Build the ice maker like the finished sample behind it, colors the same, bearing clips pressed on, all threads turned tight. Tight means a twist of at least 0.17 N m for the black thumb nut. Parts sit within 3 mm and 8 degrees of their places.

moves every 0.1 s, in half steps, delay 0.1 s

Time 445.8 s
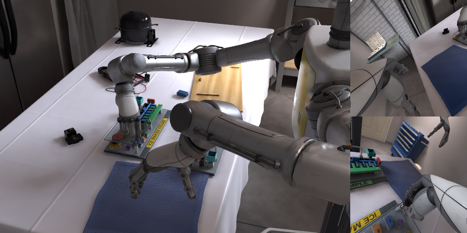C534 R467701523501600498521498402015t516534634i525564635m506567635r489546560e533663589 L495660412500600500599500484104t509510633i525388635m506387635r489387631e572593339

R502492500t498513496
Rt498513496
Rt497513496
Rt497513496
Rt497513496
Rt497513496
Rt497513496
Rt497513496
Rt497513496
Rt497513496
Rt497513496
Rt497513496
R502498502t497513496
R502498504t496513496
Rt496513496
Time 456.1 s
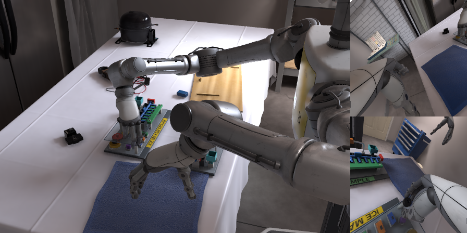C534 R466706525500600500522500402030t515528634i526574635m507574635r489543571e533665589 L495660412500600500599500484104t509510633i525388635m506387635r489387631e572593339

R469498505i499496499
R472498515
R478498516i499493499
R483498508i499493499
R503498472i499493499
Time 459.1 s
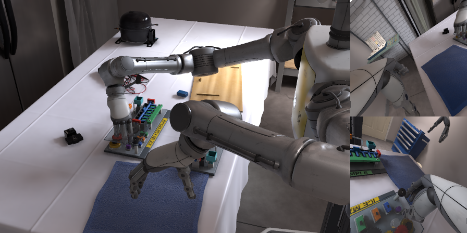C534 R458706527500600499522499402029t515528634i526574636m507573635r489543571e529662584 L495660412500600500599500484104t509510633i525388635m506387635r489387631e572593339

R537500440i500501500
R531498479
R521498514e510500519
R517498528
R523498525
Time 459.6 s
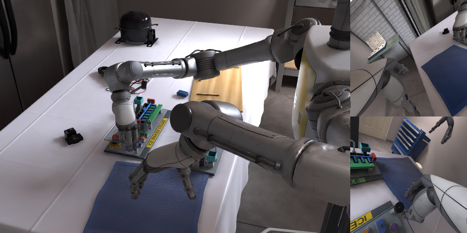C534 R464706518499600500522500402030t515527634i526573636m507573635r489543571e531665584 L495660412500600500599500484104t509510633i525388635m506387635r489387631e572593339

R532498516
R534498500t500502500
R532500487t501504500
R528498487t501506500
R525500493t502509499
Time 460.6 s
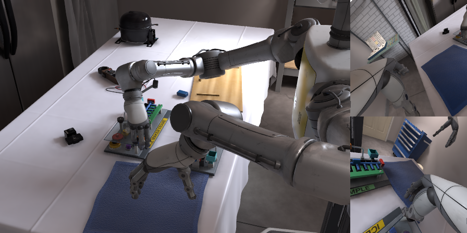C534 R474706519500600500522500402026t515532634i526573636m507573635r489543571e536668591 L495660412500600500599500484104t509510633i525388635m506387635r489387631e572593339

R502496536
R499496576
R494498568
R489500527
R487498490
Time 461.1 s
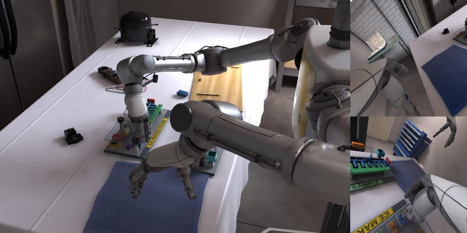C534 R473705530500600499522499402029t515528634i526573636m507573635r489543571e539667596 L495660412500600500599500484104t509510633i525388635m506387635r489387631e572593339

R485498476502500500500
R463498474m499501500
R436498477
R438500495
R458498511m499497499
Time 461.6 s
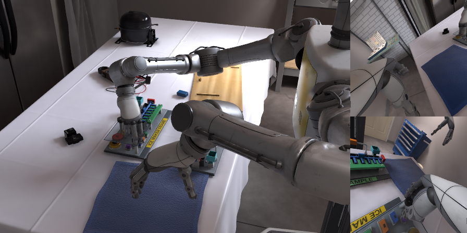C534 R465706525501600500523500403032t515528634i527576636m507576636r489543571e533664588 L495660412500600500599500484104t509510633i525388635m506387635r489387631e572593339

R476498517i499495499m500499500
R485496508i499494499
R505496474i499495499
R527498439i500499500
R534500445i500501500
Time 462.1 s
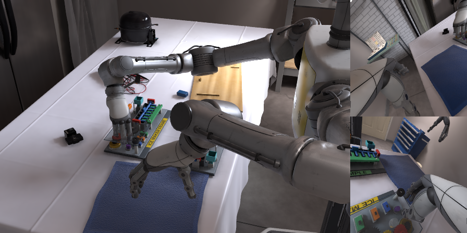C534 R459705525500600500522500402029t515528634i525572635m507573635r489543571e529661583 L495660412500600500599500484104t509510633i525388635m506387635r489387631e572593339

R528498481
R521498514
R517498528
R522500523
R529498513
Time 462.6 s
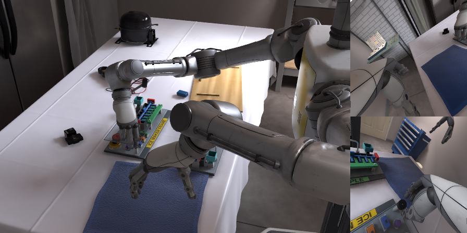C534 R465706521500600500522500402029t515528634i525573635m507573635r489543571e532665586 L495660412500600500599500484104t509510633i525388635m506387635r489387631e572593339

R532498500
R529498489
R525498489
R523498496
R517498530t501506499
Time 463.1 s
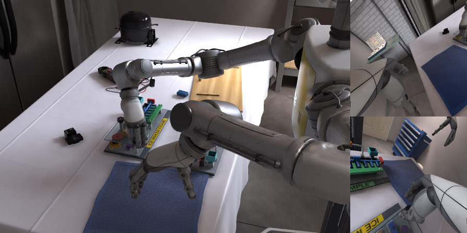C534 R471706521500600500522500402034t514523635i525573635m507573635r489543571e535667590 L495660412500600500599500484104t509510633i525388635m506387635r489387631e572593339

R509498567
R497500562t500501500
R489500525
R485498490t500499500
R485498476t500499500
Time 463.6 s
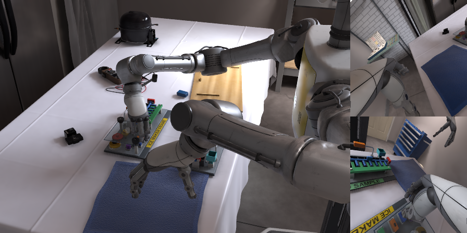C534 R472706530500600500522500402029t515528634i525573635m507574635r489543571e539667595 L495660412500600500599500484104t509510633i525388635m506387635r489387631e572593339

R463498474m499501500
R438498479m498498499
R440498495
R458498511m499497499
R474498517i499495499m500499500
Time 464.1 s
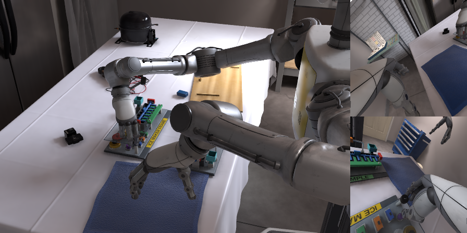C534 R462706525501600500523500403032t515528634i526578636m506574635r489543571e531663585 L495660412500600500599500484104t509510633i525388635m506387635r489387631e572593339

R483496508i499494499
R503496474i500495499
R527498439i500499500e497510488
R536500448i500501500
R530498481
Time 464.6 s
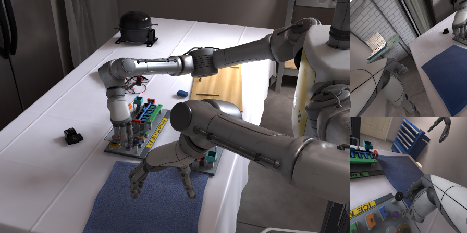C534 R460706521500600500522500402029t515528634i525572635m506573635r489543571e529663582 L495660412500600500599500484104t509510633i525388635m506387635r489387631e572593339

R521498514
R517498526
R521498525
R526498515
R517500510
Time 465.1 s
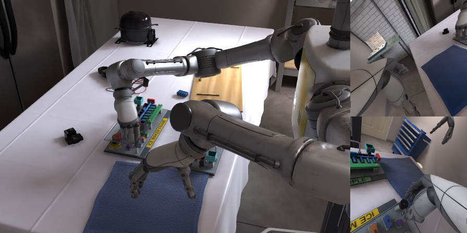C534 R466706522500600500522500402030t515527634i525573635m506573635r489543571e532665587 L495660412500600500599500484104t509510633i525388635m506387635r489387631e572593339

R499502512
R491500509
hold
hold
hold
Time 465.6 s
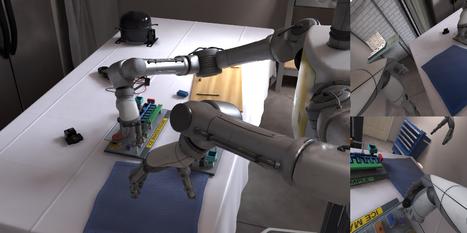C534 R466706524500600500522500402030t515527634i525573635m506573635r489543571e533665589 L495660412500600500599500484104t509510633i525388635m506387635r489387631e572593339

Rt500502500i500498500m500497500
Rt501504500i500496500m500495500
Rt501504500
R502498502t501504500i500496500m500495500
Rt501503500i500499500m500495500
Rt500503500i500501500m500495500
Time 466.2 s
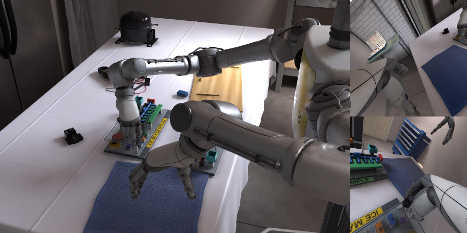C534 R467706524500600500522500402022t515531634i525570635m506568635r489543571e533665589 L495660412500600500599500484104t509510633i525388635m506387635r489387631e572593339

Rt500503501m501500500
Rt500499500i500499500m500499499
Rt500508498i500495499m500494497r500500499
Rt502518493i499490497m499488495r500500497
Rt503527489i498486495m499485493
Rt502524491i498488496m499487494r500500497
Rt501517495i499491498m500490496r500500497
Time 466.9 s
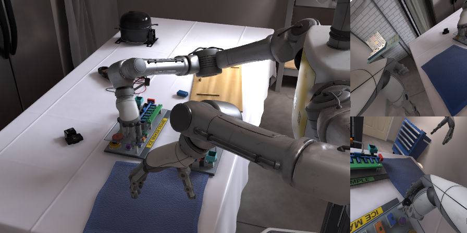C534 R466706524500600500522500402015t516536633i526568635m506565635r489544569e533665589 L495660412500600500599500484104t509510633i525388635m506387635r489387631e572593339

Rt501516495r500500497
Rt501516494r500500497
Rt501517494r500501497
R502498502500510500500t501517494r500501497
R500498504500534500500t501517494r500501497
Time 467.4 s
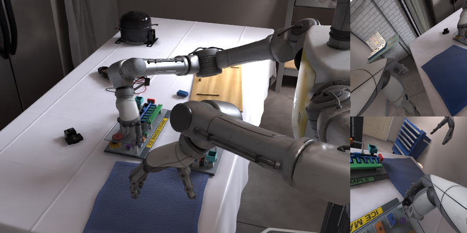C534 R466706524500600500522500402015t516536634i526568635m506565635r489544564e533665589 L495660412500600500599500484104t509510633i525388635m506387635r489387631e572593339

R500498504500554500500t501517494i498491497
R500498504500564500500t501518494i498490497r500501498
R502498502500566502500t501520493i497488496m500488495
R502498502500566502500t502523491i497487495m500487494r500502499
R500498502500564502500t502525490i497486495
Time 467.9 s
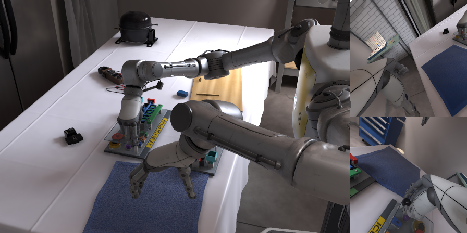C534 R466706524500600500472500404015t516536634i526569635m507565635r489546561e541671595 L495660412500600500599500484104t509510633i525388635m506387635r489387631e572593339

R500498502500564500500t502525490
R502498502500564500500t502525490
R502498502500564502500t502525490
R500498500500564502500t502525490
R500498500500566502500t502525490
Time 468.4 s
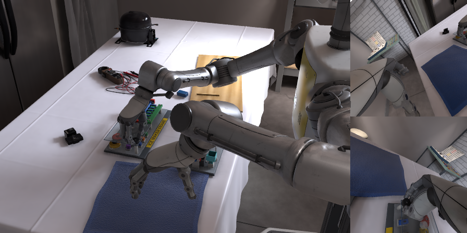C534 R467706524500600500424500435015t516535634i526568635m508564635r489547560e549680596 L495660412500600500599500484104t509510633i525388635m506387635r489387631e572593339

R500498500500556500500t502526490i498487496
R500498500502532500500t502527490i498488496
Rt503527489
Rt503527489
Rt503527489
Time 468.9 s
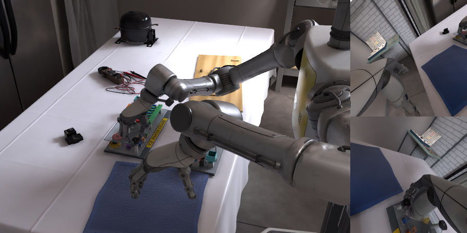C534 R467706524500600500408500462015t516534634i526567635m508564635r489547560e550686591 L495660412500600500599500484104t509510633i525388635m506387635r489387631e572593339

R502498502500500500500t503527489
Rt503527490m499489495
Rt503527490
Rt503527490
R502498502500500500500t503527490
Rt503527490
Rt503526490
Rt503526490i497488496
Rt502522492i498490497m499491496
R500498500500498500500t501508498i499496499m499496499
Rt500499500i501500500m500501500
R498498500i500501500
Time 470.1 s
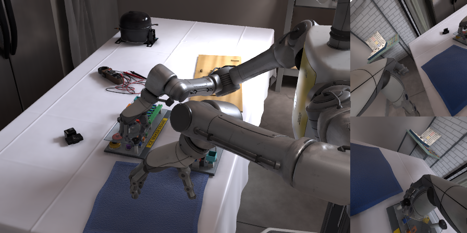C534 R467706524500600500407500462015t516534634i527568635m507564635r489547560e551686591 L495660412500600500599500484104t509510633i525388635m506387635r489387631e572593339

Ri500501500
R502498502500498500500t500501500i500502500m500501500
Rt500499499i500503500m500503500
R502500502t499496499i500507500m500508500r500499503
Rt499493499i499507500m500509500r500498506
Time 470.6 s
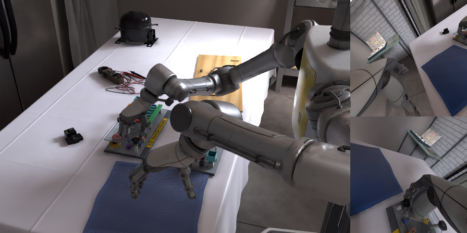C534 R466706524500600500408500462020t515531634i527570635m507566635r489547560e550686591 L495660412500600500599500484104t509510633i525388635m506387635r489387631e572593339

Rt499495500i499504500r500497507
Rt500498501r500498507
Rr500499505
R502498500500496500500
R504498498500476500500
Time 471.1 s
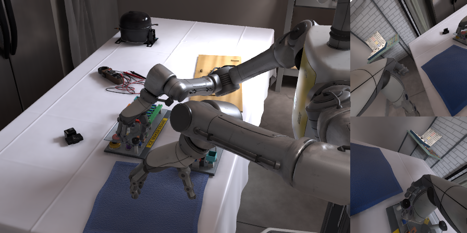C534 R466706524500600500408500461033t514526634i526576635m507575635r489544569e550686591 L495660412500600500599500484104t509510633i525388635m506387635r489387631e572593339

R506498499500452500500m499500500r500500501
R506498501500436500500
R504498502500432500500
R502496502498432500500
R502498502498434500500
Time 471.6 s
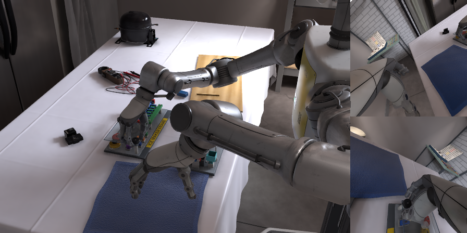C534 R467706524500600501431501428033t515526634i526576635m506575635r489544571e548679596 L495660412500600500599500484104t509510633i525388635m506387635r489387631e572593339

R502498504498434500500
R502496502498436500500
R502496502498456500500
hold
hold
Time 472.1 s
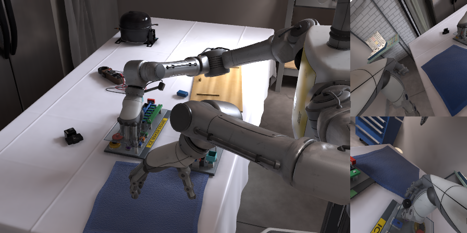C534 R467706524500600500477500403033t515526634i526576635m506575635r489544571e541669597 L495660412500600500599500484104t509510633i525388635m506387635r489387631e572593339

R502498500500500500500
R502498500t500502500m500499500
Rt501505500i500496500m500495500
R502498502t501505500
Rt501505500i500496500m500495500
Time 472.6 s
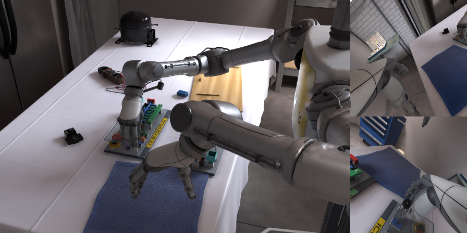C534 R467706524500600500479500402028t515529634i526574635m506572635r489544571e541669597 L495660412500600500599500484104t509510633i525388635m506387635r489387631e572593339

Rt501504500i500496500m500495500
Rt501504500i500496500m500495500
Rt501504500i500496500m501500500
Rt500499500i500496501
Ri500496500
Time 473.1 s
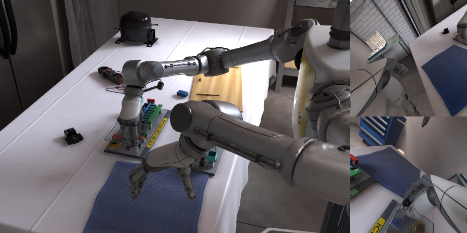C534 R467706524500600500479500402019t516533635i526568635m507569636r489544571e541669597 L495660412500600500599500484104t509510633i525388635m506387635r489387631e572593339

Rt501505499i499499500m500496499
Rt502517495i498494497m499492497r500500498
Rt502523493i498491497m499489496r500500497
Rt502521493i499491497r500500497
Rt502520493i499491497r500500497
Rt501520493i498490497m500490496r500500497
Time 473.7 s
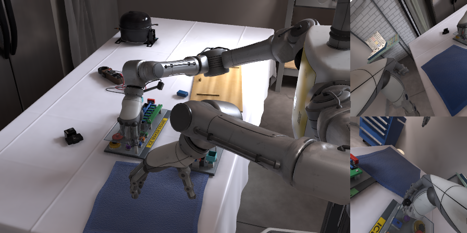C534 R467706524500600500479500402016t516535634i526567635m507568635r489544568e541669597 L495660412500600500599500484104t509510633i525388635m506387635r489387631e572593339

Rt501521493m500489496r500500497
R502496500500502500500t501521493r500500497
R502498500500524500500t501522492i498490496m499489495r500501497
R502498500500550500500t501523492r500501497
R504498500500564500500t502525491i498489496m499488495r500501497
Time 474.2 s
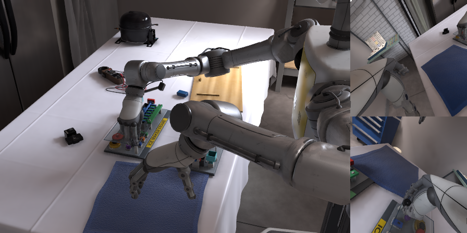C534 R467706524501600500468500405016t516535634i525566635m507567635r489544564e542670597 L495660412500600500599500484104t509510633i525388635m506387635r489387631e572593339

R504498500500566502500t502527490i498488496m499487495r500501498e528542497
R502498500500566502500t502528489r500501498
R502498500500566500500t502527489m500487494r500501499
R502498500500566500500t501527489r500501499
R502498500502564502500t501527489i498487495
